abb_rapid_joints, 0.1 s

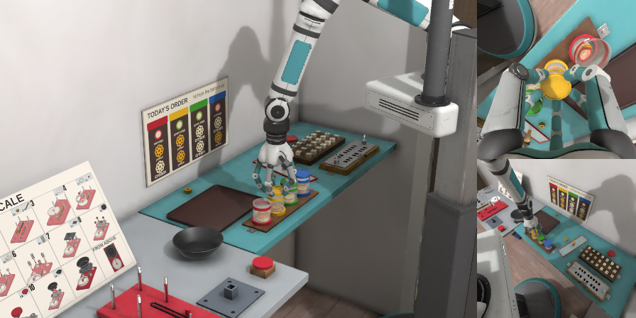R joints -59 53 108 0 19 42, 303 413 85, 0 0 -100, 95 31 0, 48, tips 0 -34 146, 31 -10 146, 18 25 147, -19 25 146, -32 -10 146. Torso joints 835. Base. Camera -1205 1468 971, 78 -48 -40, -53 -85 -1
MoveAbsJ [-59.5,52.5,107.9,0.0,19.4,41.6], vmax, fine, tool0;
g_MoveTo 48.2;
Set_thumb [0.0,-33.8,146.0];
Set_index [30.9,-9.7,145.6];
Set_middle [17.8,25.1,146.5];
Set_ring [-18.7,25.5,146.3];
Set_little [-31.7,-10.4,146.1];
Set_torso [835.0];
Set_base [0.0,0.0,0.0];

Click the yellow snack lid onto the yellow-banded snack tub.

MoveAbsJ [-59.5,52.8,107.7,0.0,19.2,41.6], vmax, fine, tool0;
g_MoveTo 33.3;
Set_thumb [0.0,-23.9,142.1];
Set_index [17.9,-6.7,140.6];
Set_middle [8.8,11.1,139.5];
Set_ring [-9.8,14.3,141.1];
Set_little [-17.2,-5.8,140.5];
